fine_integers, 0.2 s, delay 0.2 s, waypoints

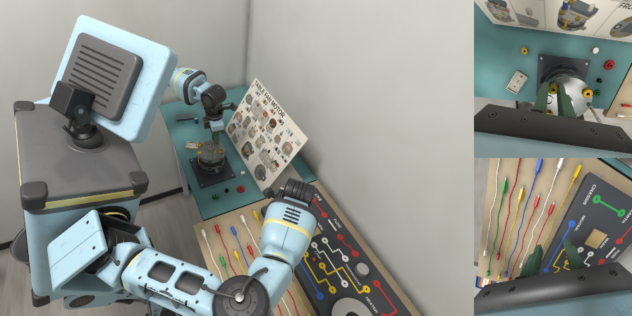R 496 -355 1013, -1 -1 -100, 86 52 -1, 42. L 506 132 992, 0 0 -100, -22 -98 0, 18. Base. Camera 158 -608 1794, 35 56 -75, 87 -50 3
49634,-35533,101283,-15434,-27317,180,4173,50620,13183,99154,31198,-3493,-41,1773,0,0,0

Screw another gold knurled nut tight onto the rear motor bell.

49689,-35510,101236,-15263,-27408,188,4273,50725,13179,99172,29796,-10050,66,0,-11,-50,3
